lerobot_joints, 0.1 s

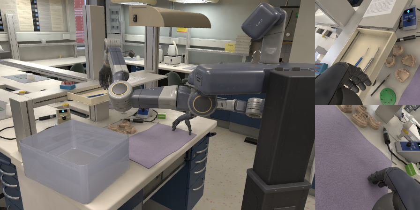R joints -7 64 -68 35 69 -44 -18, 628 107 17, 1 1 -100, 62 79 2, 96, tips 17 -8 123, 21 106 124, 5 107 125, -13 107 122, -28 104 102. L joints 71 92 -55 64 72 -92 4, 504 539 340, -11 -3 -99, -96 -27 12, 43, tips 15 -18 125, 21 -77 126, 4 -76 126, -13 -78 122, -27 -78 109. Torso joints 630. Camera -704 531 650, 93 -18 -31, -18 -98 3
{"right_j1.pos": -6.5, "right_j2.pos": 64.0, "right_j3.pos": -67.8, "right_j4.pos": 35.2, "right_j5.pos": 68.8, "right_j6.pos": -43.8, "right_j7.pos": -18.1, "right_grip.pos": 100, "right_thumb_x.pos": 17.0, "right_thumb_y.pos": -7.9, "right_thumb_z.pos": 123.3, "right_index_x.pos": 21.1, "right_index_y.pos": 105.7, "right_index_z.pos": 124.2, "right_middle_x.pos": 4.6, "right_middle_y.pos": 107.1, "right_middle_z.pos": 125.2, "right_ring_x.pos": -12.5, "right_ring_y.pos": 106.7, "right_ring_z.pos": 121.6, "right_little_x.pos": -28.1, "right_little_y.pos": 104.4, "right_little_z.pos": 102.2, "left_j1.pos": 70.9, "left_j2.pos": 91.5, "left_j3.pos": -54.6, "left_j4.pos": 64.1, "left_j5.pos": 71.9, "left_j6.pos": -92.0, "left_j7.pos": 4.1, "left_grip.pos": 45, "left_thumb_x.pos": 15.0, "left_thumb_y.pos": -18.1, "left_thumb_z.pos": 124.9, "left_index_x.pos": 21.3, "left_index_y.pos": -77.0, "left_index_z.pos": 125.9, "left_middle_x.pos": 4.1, "left_middle_y.pos": -76.0, "left_middle_z.pos": 125.5, "left_ring_x.pos": -12.6, "left_ring_y.pos": -77.9, "left_ring_z.pos": 121.8, "left_little_x.pos": -27.4, "left_little_y.pos": -78.3, "left_little_z.pos": 109.2, "t1.pos": 629.7}

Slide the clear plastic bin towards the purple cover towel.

{"right_j1.pos": -6.6, "right_j2.pos": 64.7, "right_j3.pos": -65.1, "right_j4.pos": 29.9, "right_j5.pos": 72.3, "right_j6.pos": -44.0, "right_j7.pos": -25.8, "right_grip.pos": 100, "right_thumb_x.pos": 15.3, "right_thumb_y.pos": -7.7, "right_thumb_z.pos": 123.8, "right_index_x.pos": 21.1, "right_index_y.pos": 105.6, "right_index_z.pos": 124.3, "right_middle_x.pos": 4.3, "right_middle_y.pos": 105.6, "right_middle_z.pos": 125.7, "right_ring_x.pos": -12.6, "right_ring_y.pos": 106.7, "right_ring_z.pos": 121.6, "right_little_x.pos": -28.2, "right_little_y.pos": 104.3, "right_little_z.pos": 102.2, "left_j1.pos": 73.5, "left_j2.pos": 90.4, "left_j3.pos": -52.7, "left_j4.pos": 66.6, "left_j5.pos": 76.3, "left_j6.pos": -96.8, "left_j7.pos": -3.5, "left_grip.pos": 40, "left_thumb_x.pos": 15.0, "left_thumb_y.pos": -20.1, "left_thumb_z.pos": 123.9, "left_index_x.pos": 21.3, "left_index_y.pos": -72.0, "left_index_z.pos": 124.9, "left_middle_x.pos": 4.1, "left_middle_y.pos": -74.2, "left_middle_z.pos": 125.6, "left_ring_x.pos": -12.6, "left_ring_y.pos": -74.4, "left_ring_z.pos": 121.8, "left_little_x.pos": -27.4, "left_little_y.pos": -76.3, "left_little_z.pos": 109.2, "t1.pos": 629.6}
